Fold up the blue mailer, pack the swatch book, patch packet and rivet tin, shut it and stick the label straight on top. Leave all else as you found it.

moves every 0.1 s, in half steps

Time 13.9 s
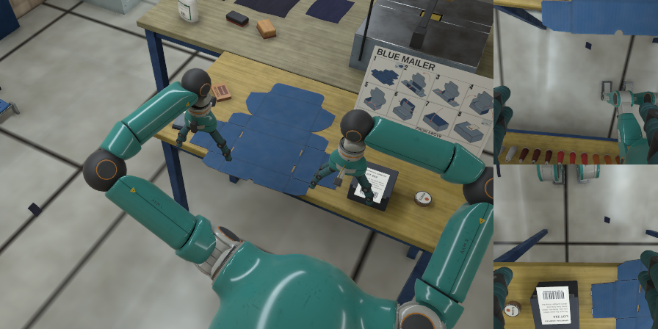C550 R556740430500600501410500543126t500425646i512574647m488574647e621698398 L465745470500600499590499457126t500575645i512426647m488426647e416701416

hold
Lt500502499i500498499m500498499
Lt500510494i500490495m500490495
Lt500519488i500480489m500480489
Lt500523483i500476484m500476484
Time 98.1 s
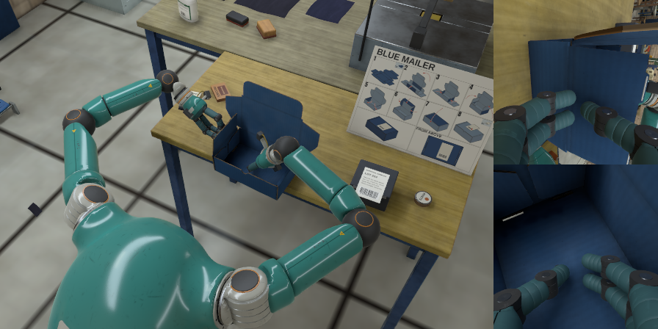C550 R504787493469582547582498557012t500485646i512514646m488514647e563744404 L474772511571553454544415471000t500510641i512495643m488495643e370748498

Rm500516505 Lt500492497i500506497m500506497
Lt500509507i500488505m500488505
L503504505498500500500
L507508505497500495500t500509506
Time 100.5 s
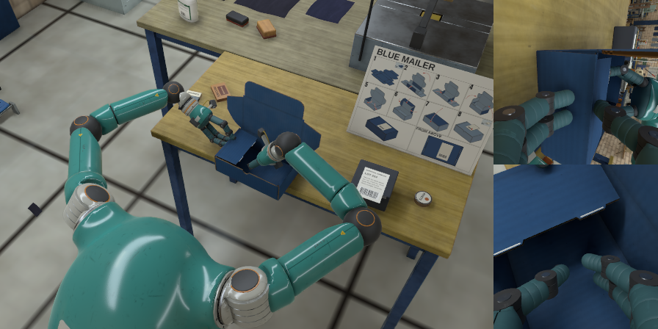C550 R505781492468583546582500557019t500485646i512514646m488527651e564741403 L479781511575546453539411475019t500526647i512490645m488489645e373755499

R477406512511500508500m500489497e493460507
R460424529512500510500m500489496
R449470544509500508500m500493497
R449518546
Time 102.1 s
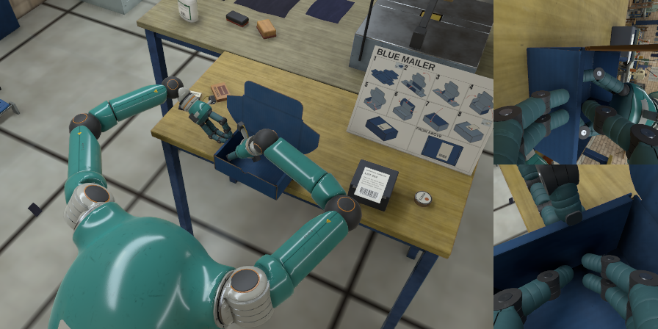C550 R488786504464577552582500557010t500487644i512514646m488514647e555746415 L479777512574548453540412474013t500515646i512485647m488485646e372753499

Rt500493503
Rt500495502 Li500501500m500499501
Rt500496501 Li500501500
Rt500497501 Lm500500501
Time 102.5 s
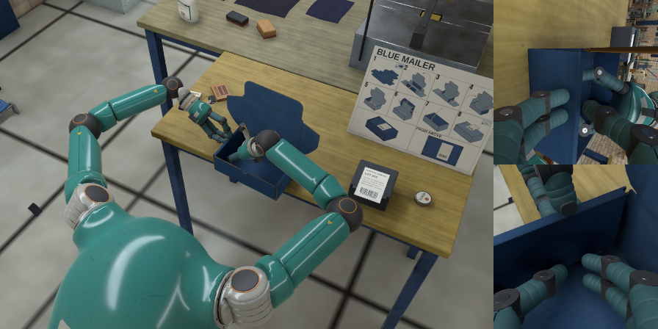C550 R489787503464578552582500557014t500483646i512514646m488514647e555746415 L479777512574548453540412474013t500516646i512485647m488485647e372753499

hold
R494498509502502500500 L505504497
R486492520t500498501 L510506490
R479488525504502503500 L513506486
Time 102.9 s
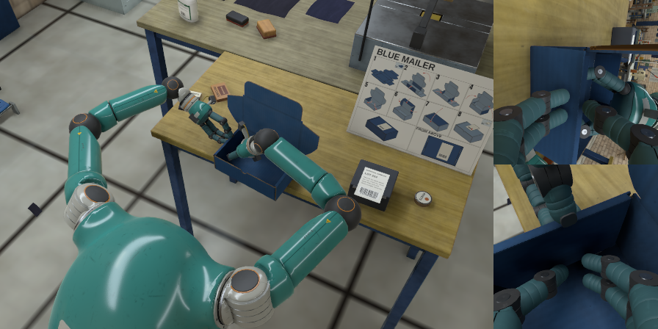C550 R488786505464577552583500556013t500485646i512514646m488514647e554746416 L479777511574548453540412474014t500516646i512486647m488484647e372753499

R476488522 L513504486m500501500
R481492515 L510504490
L510504488m500503500
hold
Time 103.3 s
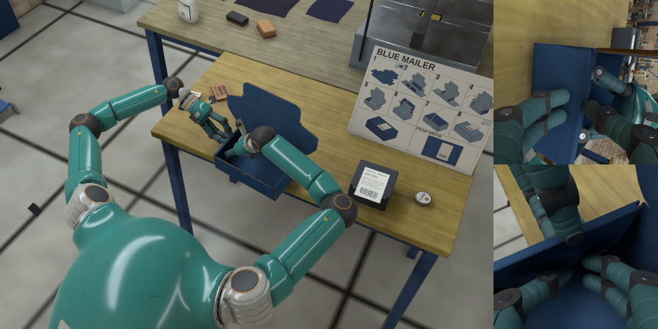C550 R487785507464577552583500556010t500488644i512514646m488514647e552746418 L479777512574549454541413473014t500516646i512486647m488483646e373752499

Rt500492503 Lt500499500
Lm500504501
R486492512t500491503 Lm500505501
R481488513 Lm500505500
R477484516t500490503 Lt500499499m500506500
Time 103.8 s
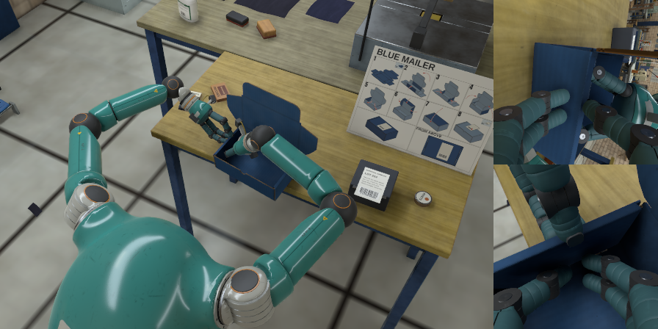C550 R486785507465578552583500556009t500488644i512514646m488514647e552746418 L479776512574549454541413473014t500516646i512486647m488484646e373752499

R474482518t500489504 L513506484
R477482516t500488504 Lm500506500
Rt500487504
Rt500486505 Lt500497500m500506501
Rt500485505
hold
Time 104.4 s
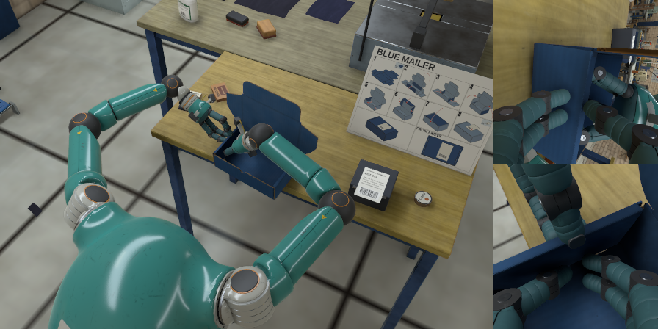C550 R486785507465578552583500556010t500488644i512515646m488514647e551746419 L479776513574549454541413473014t500517646i512486647m488484646e372752499

Rt500484505 L518512481m500507501
L516518480t500496499
R482490511t500483505 L514528480m500507501
R484490509t500483505 L513538482
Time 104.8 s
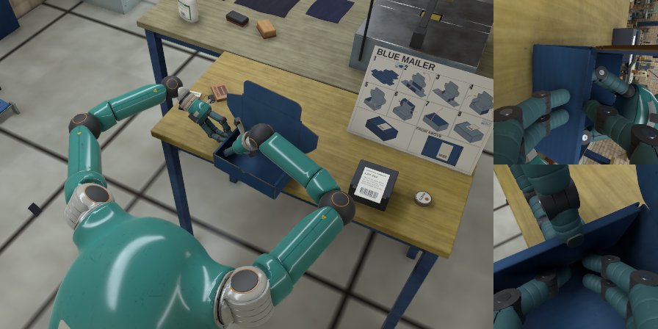C550 R486785507465578552583500556011t500486644i512515646m488514647e551746419 L478777513574549454541413473014t500517646i512486647m488486646e372753499

R491494506 L513546482
R496500501 L513548482t500494498
R500504498 L513548482498500502500t500491498m500501502
R502508498 Lt500487497m500497503
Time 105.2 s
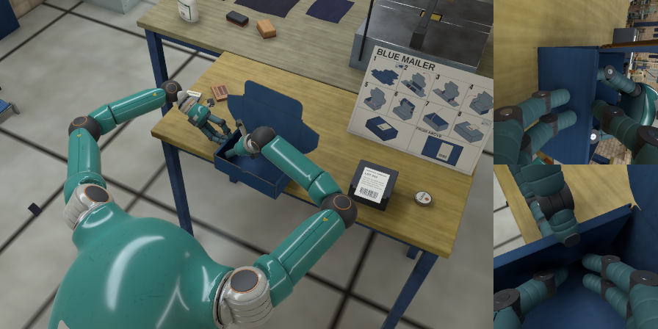C550 R487786507465577553583499556014t500483646i512515646m488514647e553747417 L478780513575547454539411474017t500524647i512486647m488494645e372755498

R505508495 L510514488t500483496m500494504
R509506494t500489503 L506480491t500479495m500491505
R507502495t500493501 L503474494t500479494m500490504
Rt500498500 L501484496t500484494m500494501
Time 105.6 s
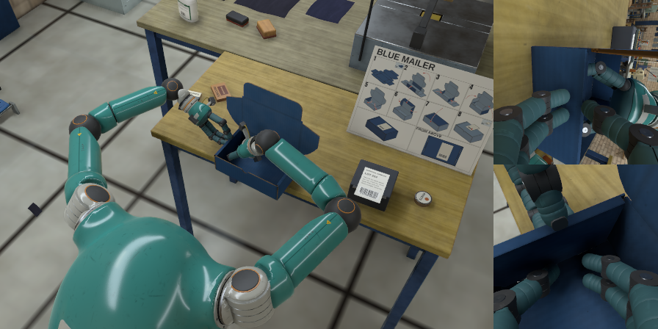C550 R489787506464576553583500556023t500474649i512515646m488514647e554748415 L479777511574547453540412475009t500511645i512486647m488484649e372754499

Rt500502499
Rt500504499 L500500502t500497499m500500499
Rt500506499 Lt500501500i500501500m500502498
R509496494t500507499e507488493 L502498498509500497500t500513502i500492500m500495498
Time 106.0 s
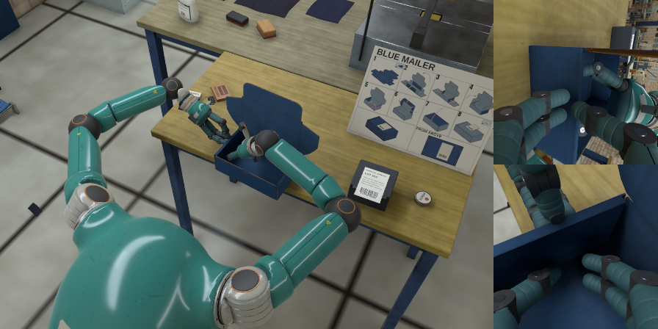C550 R489787505464576554583500556020t500477647i512515646m488514647e554748415 L478777511574548453540412475003t500504642i512486647m488484648e372753499

R517490483t500507498 L503494494521502494500t500517503i500491500m500493499
R532482469 L504488489535500510500t500517503
R542474457 L505486485544492538500
R547468452 L505484483549488558500
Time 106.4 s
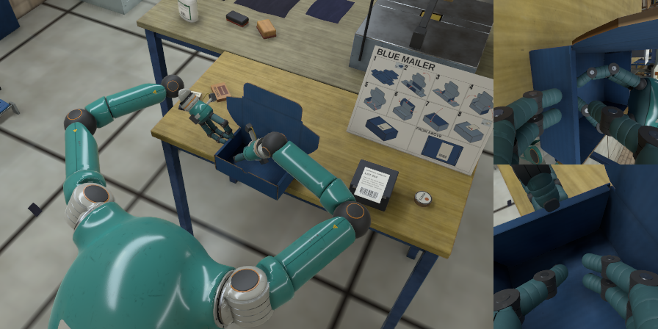C550 R495783499464576554583500556014t500484646i512515646m488514647e560745409 L479775509569565468550426455028t500522645i512478647m488477647e371745499

R545464451 L503486482548486563500
R543462453e517490471 L503490484547484565500e579424510
R542460457498502500500e528472448 L505494485546484563500
R543458455 L506504489539486554500
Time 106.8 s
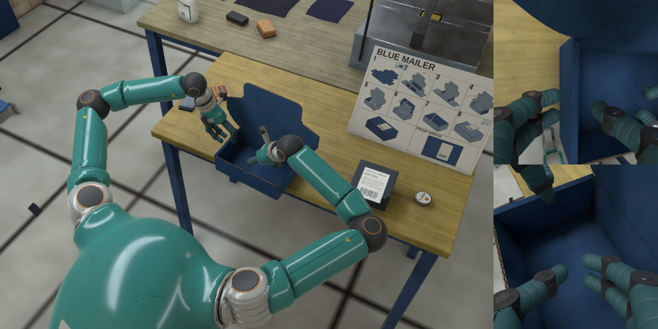C550 R504775489465577553583500555013t500484645i512515646m488514647e567741397 L479774507530595502579476444030t500524645i512477647m488477647e387729501

R543454455 L506520491529490540500
R540462456 L503540494516496523500
R542456459 L504550499
R535464464500500500500 L504548499
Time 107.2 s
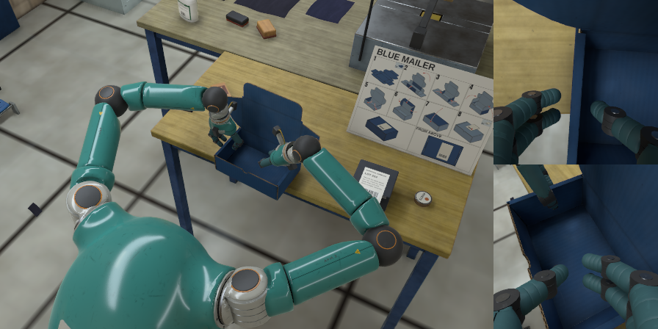C550 R513767480465577554584500555013t500484645i512515646m488514647e572735385 L479780506511598518584500446030t500524645i512477647m488477647e398728501

R525474472 L504538499
R513484484 L504524501
hold
R500500500
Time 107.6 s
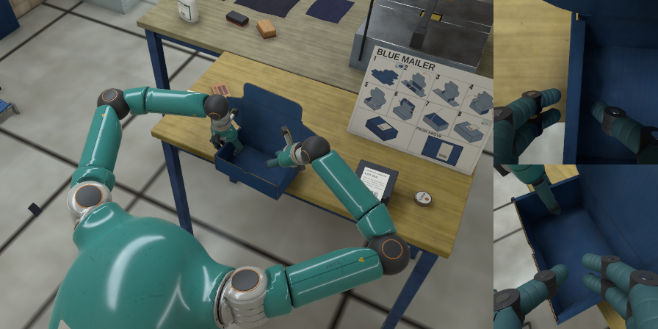C550 R517761475465577554584500555013t500484645i512515646m488514647e573734380 L480787506511598517584500446030t500524645i512477647m488477647e399731501

L500500500
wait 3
L498498498
hold
hold
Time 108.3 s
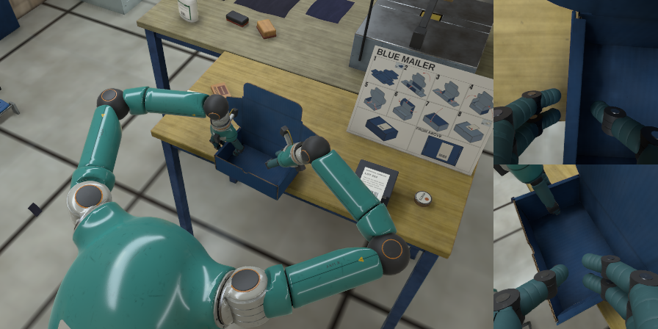C550 R517762475465577554584500555013t500484645i512515646m488514647e573734380 L480787505511598517584500445030t500524645i512477647m488477647e398731501

hold
R522502480501484494500t500494500i500506500m500506500 L502500500t500496501i500505500m500506500
R548506458501468486500t500486500i500515500m500515500 L504500503
R572508440502454480500t500478500i500522500m500522500 Lt500495500i500505500m500506499
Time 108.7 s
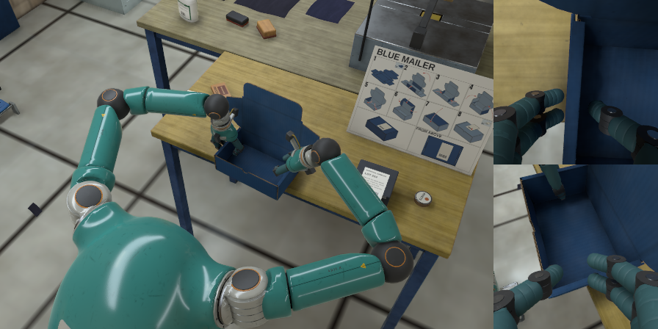C550 R524763468462579548573494568031t500475646i512523647m488523647e574734376 L480787506511598517584500446023t500521646i512481647m488481647e399731501

R584510430500444476500t500475500i500526500m500525500e506492442 L504500503t500494500i500506500m500506500
R587512424501440474500t500478500i500522500m500522500 Lt500494500i500505500m500506500
R587512422501438474500 Lt500494500i500506500m500505500
R591514425501436474500 Lt500494500i500506500m500500499
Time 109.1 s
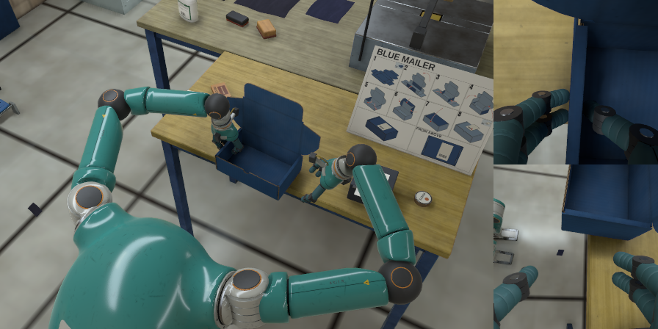C550 R543765451460587531534483592079t500451646i512547647m488547647e575733363 L480787506511598517584500446010t500514646i512487647m488487647e399731501

R592516431501436474500 Lt500494500i500506500
R596518438501438472500e499492482 Lt500499500i500503500
R601520445501438472500 Lt500492496i500507497m500508498
R605522450499436471500 L501502508t500483491i500514493m500515495
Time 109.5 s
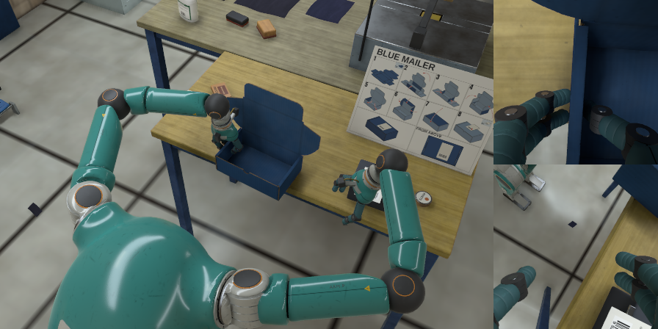C550 R565769437468594514485480597082t500450646i512548647m488548647e575732358 L480787506511598517584500446006t500511645i512489647m488488646e399731501

R605526456499438471500 L505502517500498500500t500477487i500519490m500519492
R607524458501438472500 L508500526m500516493
R607524456501438472500 L508498532500496500500i500517492m500517493
R607524456501438472500 L510498536500494500500
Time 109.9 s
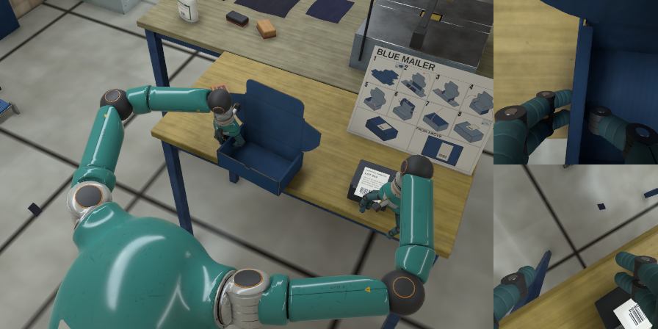C550 R588774427483599503440488579082t500450646i512548647m488548647e575733357 L482787512511598517585500448004t500510645i512490646m488489646e401731501

R603524458501440472500e499494486 L510500536500494500500
R590522463501446474500 L510500536500496500500
R568516472502458480500 L510498534500496498500
R537508484500478490500 L507500528502496498500
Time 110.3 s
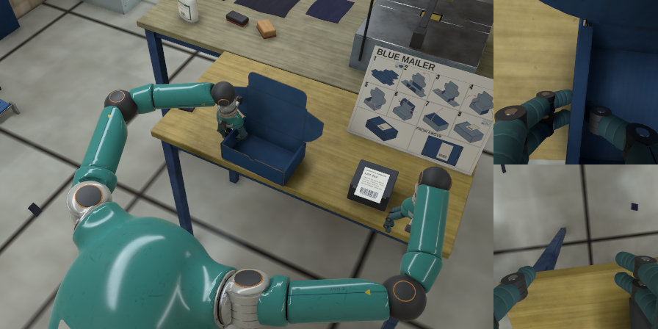C550 R606778419499600500415499553082t500450646i512548647m488548647e575733354 L484787520511598518587500450004t500510645i512490646m488489646e404732501

L507500519
L504500511500498500500
hold
hold
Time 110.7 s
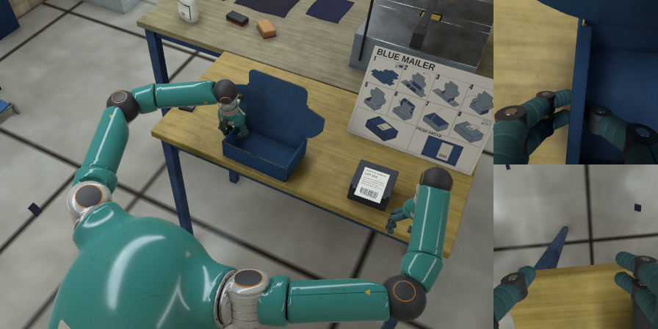C550 R606778419499600500415500552082t500450646i512548647m488548647e575733354 L485787522510598518587500451004t500510645i512490646m488489646e405732501

hold
hold
Rt500497500i500504500m500504500 L500498500t500484492i500513495m500513495
R500494500t500494500i500507500m500507500 L500496500t500494498i500504499m500504499
R500480500 L500494500t500501500i500499500m500499500
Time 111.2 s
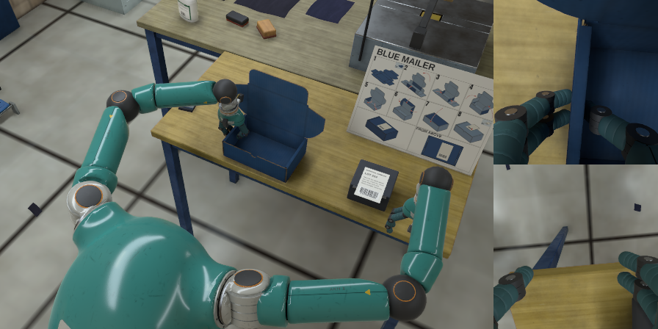C550 R606777419499600500415500552090t500446646i512553647m488553647e575733354 L485786522510598518587500451005t500511645i512489647m488489646e405732501

R500472500 L500488500t500502500i500498500m500498500
R500498500 L500460498t500503499i500497499m500497499
R500528500 L501430496500498500500t500503499i500496499m500496499
R500528500 L492418497500488500500t500513500i500488500m500487500
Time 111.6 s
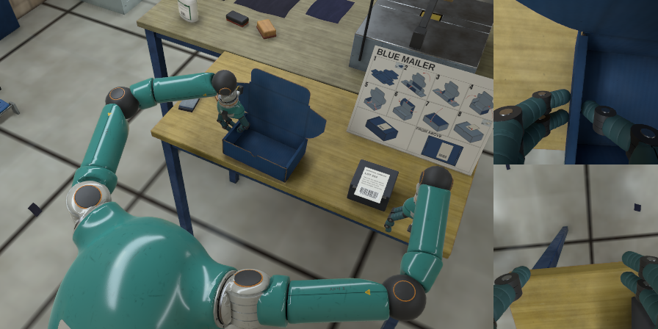C550 R606778419499600500415500552094t500444646i512555647m488555647e575733354 L485776521510598518588500453013t500515645i512486646m488485645e405728500

L480424500498472498500t500520500i500480500m500480501
L462454507497446493500t500525501i500476501m500475501
L449490513495424493500t500527500i500472500m500473500
L444510518495416493500t500520500i500479500m500480500
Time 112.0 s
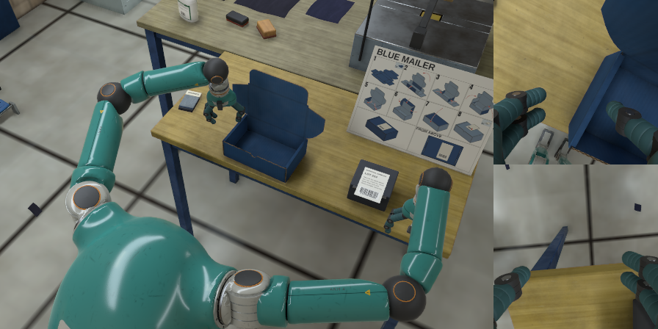C550 R606779419499600500415500552094t500444646i512555647m488555647e575733354 L476768524506598519600495496070t500544646i512458647m488457647e401724500

L444512520496414491500e463498502
L444512520497414491500e464494500
L444510518497414493500t500502500
L444512518495414493500
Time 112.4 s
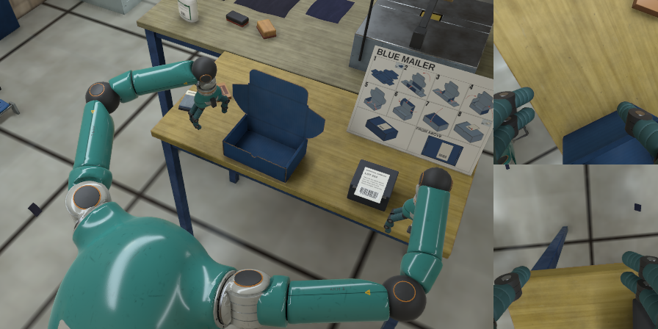C550 R606779419499600500415500552094t500444646i512555647m488555647e575733354 L463771528499598519581490558086t500552646i512449647m488449647e393723500

L444514518496414491500i500499500
L446512519496414491500
L444510518496414491500
L444510518495416493500
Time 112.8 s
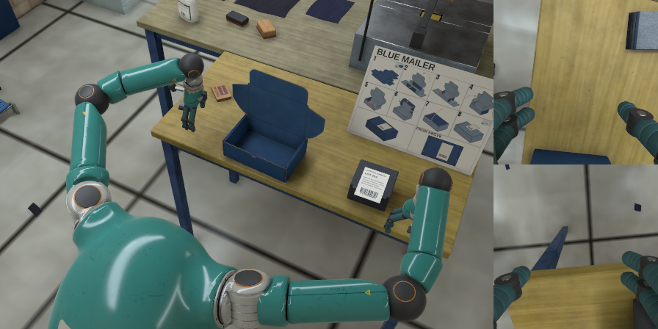C550 R606779419499600500415500552094t500444646i512555647m488555647e575733354 L451773532495599513529489595086t500552646i512449647m488449647e385725500

L442512520495414493500
L444512520497414491500e465498494
L444512520497414491500e461498491
L444512518496414491500e463500491
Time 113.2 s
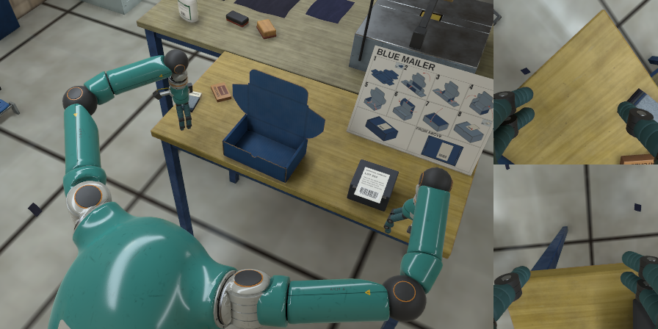C550 R606779419499600500415500552094t500444646i512555647m488555647e575733354 L438776536495600506464492593086t500552646i512449647m488449647e377725498

L442512518496414491500
L442510520496414491500
L444510520495416493500
L452510516497428493500
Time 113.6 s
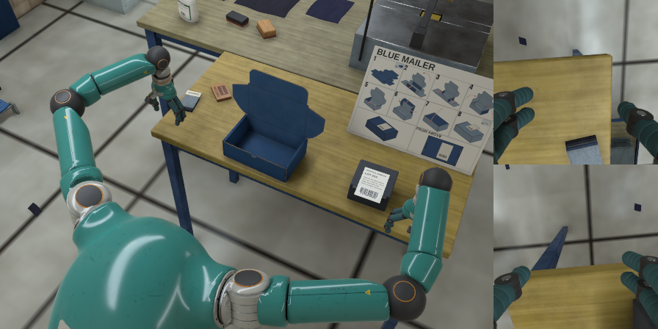C550 R606779419499600500415500552094t500444646i512555647m488555647e575733354 L428778540498600501419498559086t500552646i512449647m488449647e368726496

L463508512499444496500
L479504506498470498500
hold
L502500500500500500500
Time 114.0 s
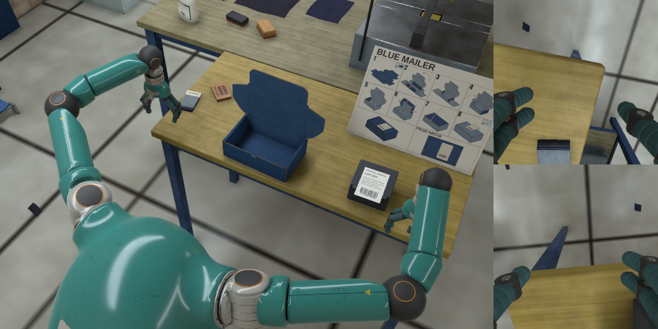C550 R606779419499600500415500552094t500444646i512555647m488555647e575733354 L422779541500600500407500536086t500552646i512449647m488449647e364726494

hold
B501500500
B508499501
L500500500 B521496503
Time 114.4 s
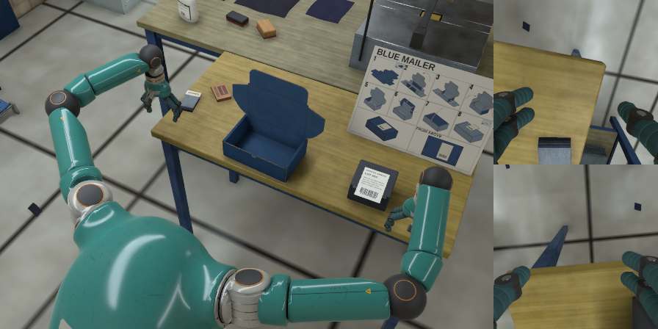C550 R607778421500600500415500552094t500444646i512555647m488555647e576733355 L423778543500600500407500536086t500552646i512449647m488449647e365726495

B536494504
B548493505
B555492507
B556491507
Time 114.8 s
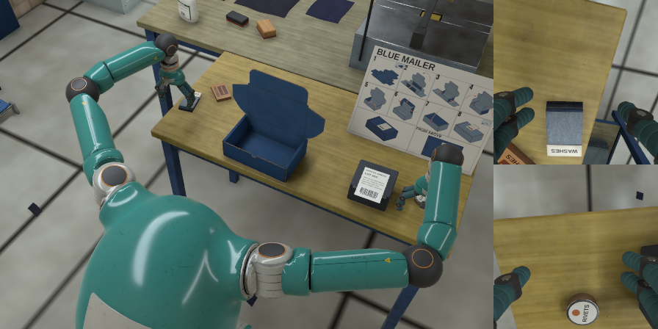C550 R620779441500600500414500550094t500444646i512555647m488555647e589733372 L434779559500600500406500535086t500552646i512449647m488449647e376726509

B552492506
B544493505
B532495504
B517497502
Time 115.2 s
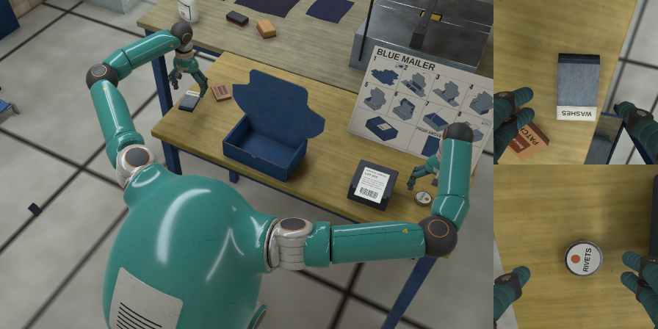C550 R631779458499600499413500549094t500444646i512555647m488555647e602733390 L444779574500600500406500533086t500552646i512449647m488449647e386726524

hold
hold
hold
hold
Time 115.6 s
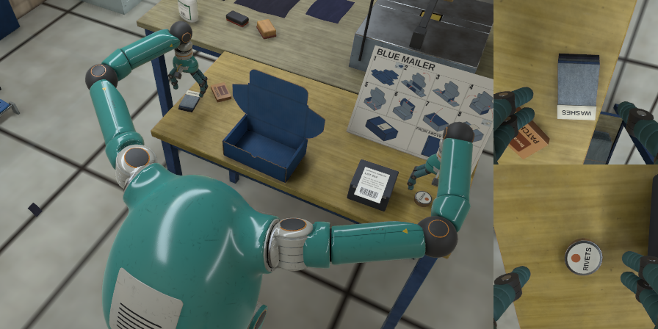C550 R631779457500600500413500549094t500444646i512555647m488555647e602733391 L443779573500600500406500533086t500552646i512449647m488449647e387726524

hold
hold
hold
L500498500t500507500i500493500m500493500
L500496500
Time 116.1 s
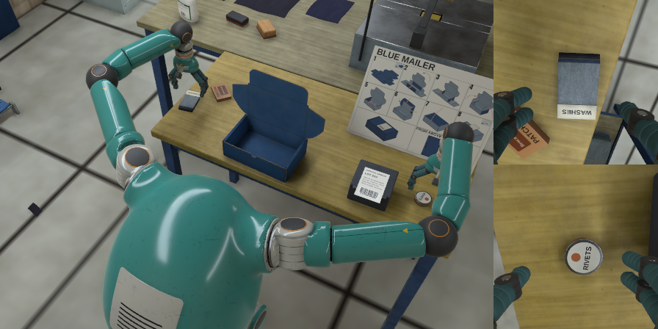C550 R631779457499600500413500549094t500444646i512555647m488555647e602733391 L443779573500600500406500533093t500556646i512446647m488446647e387726524

L500488500
L493486503
L459502513500506500500
L422516525500514500500
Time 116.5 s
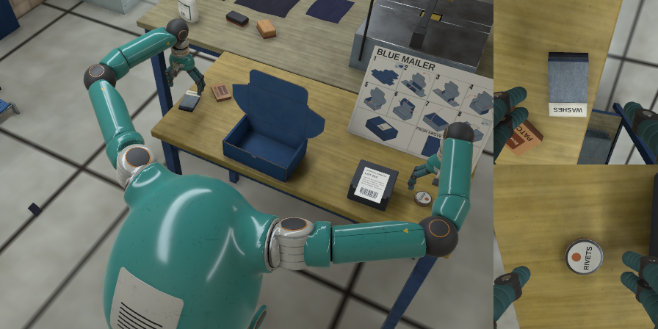C550 R631779457499600500413500549094t500444646i512555647m488555647e602733391 L437778575500600500407500536099t500559646i512442647m488442647e385726523

L412514527500514500500
L427504521500512500500
L461498511
L487498504
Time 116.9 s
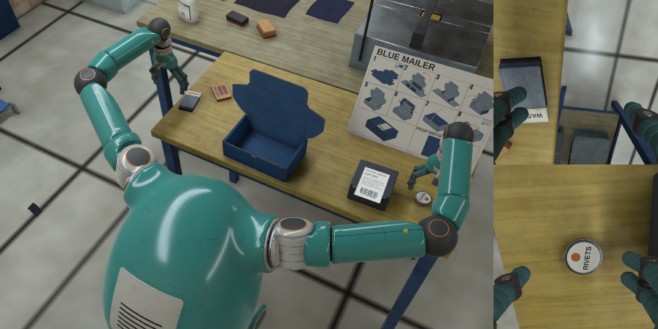C550 R631779457499600500413500549094t500444646i512555647m488555647e602733391 L425779579500600500410500543100t500559646i512442647m488442647e379727520

hold
hold
L496502501500514500500t500494500i500504500m500504500
L489504502500532500500i500505500m500505500
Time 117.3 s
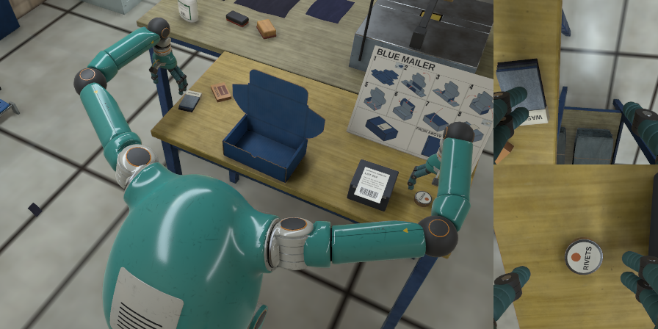C550 R631779457499600500413500549094t500444646i512555647m488555647e602733391 L424779579500600500412500547098t500558646i512443647m488443647e379727520

L484506501500546500500m500505500
L480506500502554500500i500504500m500504500
L480506500500558500500i500503500m500503500
L479506502500560500500t500499500
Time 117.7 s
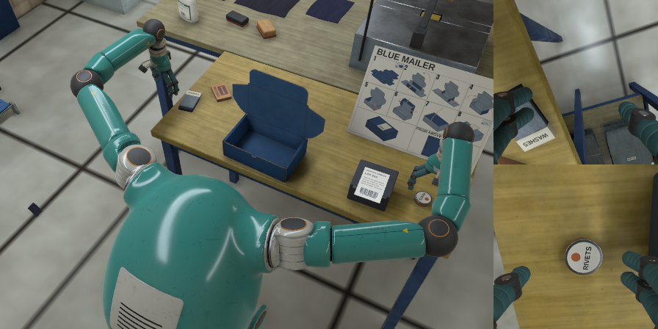C550 R631779457499600500413500549094t500444646i512555647m488555647e602733391 L420781579500600500441500580088t500553646i512448647m488449647e377727519

L479506502500560500500t500499500i500502500m500502500
L478508500500560502500t500494500i500506500m500506500
L478508500500560502500t500499500i500501500m500502500
L479510502500556500500i500499500m500499500
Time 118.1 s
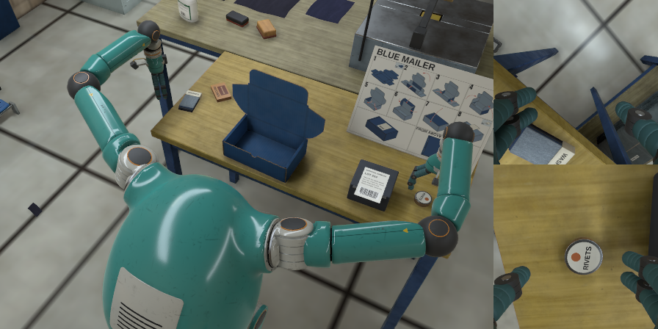C550 R631779457499600500413500549094t500444646i512555647m488555647e602733391 L415782579500600500482500598081t500550646i512452647m488452647e374728517

L483524503500544500500e493500495
L489538502500530500500e495498495
L496538499500516500500e496502497
L500532500
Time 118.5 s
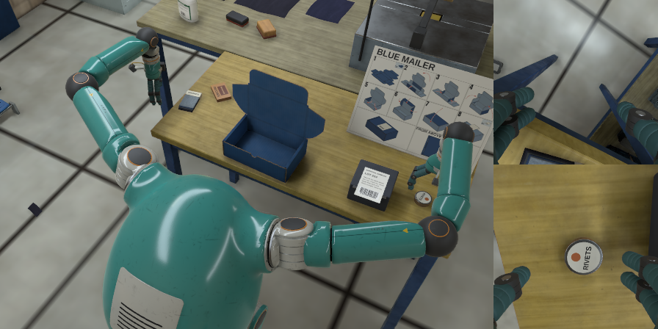C550 R631779457499600500413500549094t500444646i512555647m488555647e602733391 L413789580500600500501500600085t500552646i512450647m488450647e373728517

L500520500
hold
hold
hold
L500478500
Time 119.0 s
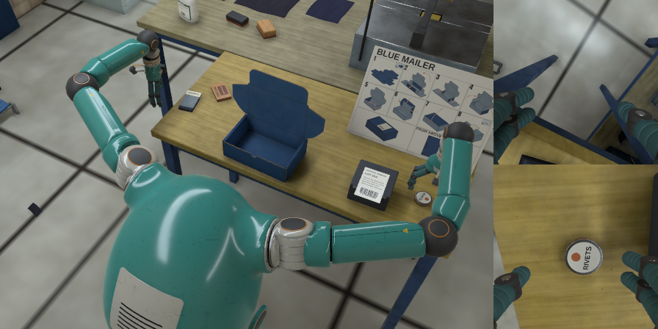C550 R631779457499600500413500549094t500444646i512555647m488555647e602733391 L413791580500600500501500600085t500552646i512450647m488450647e373728517

L500456500500502500500
L496448501500514500500
L489452504500528500500
L484468507500542500500
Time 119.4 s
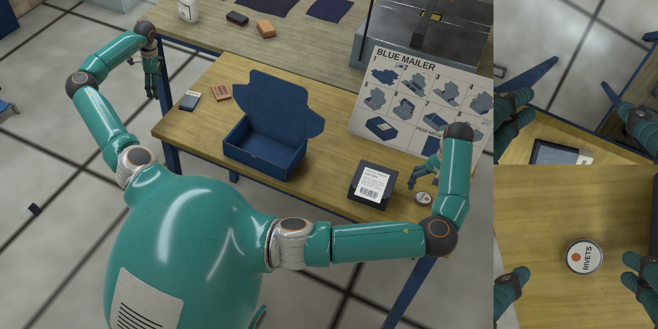C550 R631779457499600500413500549094t500444646i512555647m488555647e602733391 L412781580500600500512500599085t500552646i512450647m488450647e373727516

L484486509500550500500
L486496508500544500500
L489498506500532500500
L493500503500518500500
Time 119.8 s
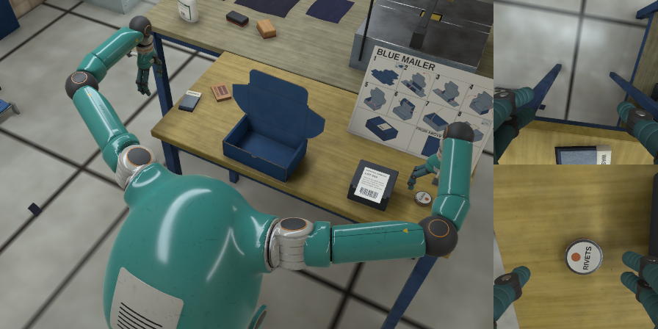C550 R631779457499600500413500549094t500444646i512555647m488555647e602733391 L409779582500600500540500592085t500552646i512450647m488450647e373727516

hold
L500500500
hold
hold
hold
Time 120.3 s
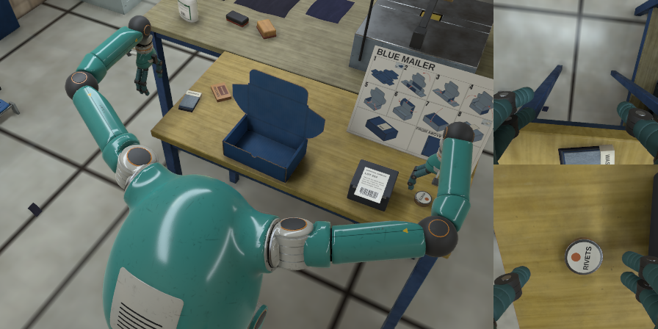C550 R631779457499600500413500549094t500444646i512555647m488555647e602733391 L409779582500600500544500590085t500552646i512450647m488450647e373727516

L498502502500484500500
L496504501500468500500
L493504503500454500500
L493504503500446500500
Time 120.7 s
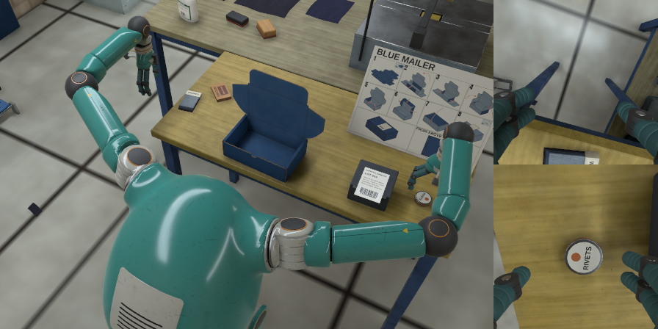C550 R631779457499600500413500549094t500444646i512555647m488555647e602733391 L408780582500600500519500598085t500552646i512450647m488450647e373727516

L493504503500440500500
L491504503500440500500
L491504503500440500500
L491504503500440500500
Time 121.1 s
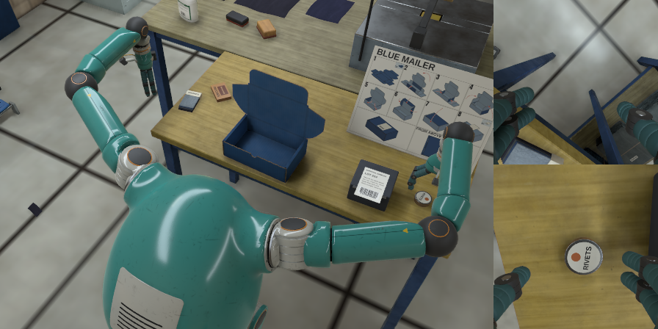C550 R631779457499600500413500549094t500444646i512555647m488555647e602733391 L406781583500600500474500597085t500552646i512450647m488450647e373727516

L493506503500440500500
L493506503500440500500
L491504503500442500500e500496500
L491504504500442500500e500494498
